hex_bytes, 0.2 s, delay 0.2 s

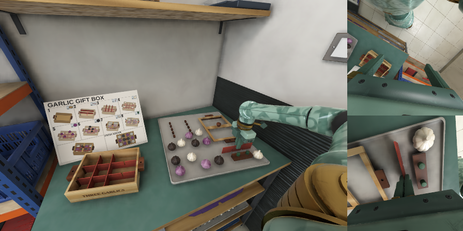R 329 492 497, 1 100 -1, 21 -1 -98, 2. L -260 117 -22, 0 100 0, -76 0 -65, 110. Base. Head -40 32. Camera 534, 0 53 85, 100 0 0

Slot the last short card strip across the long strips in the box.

7C980468A80380082CFFF800800800800800800000800800800800800
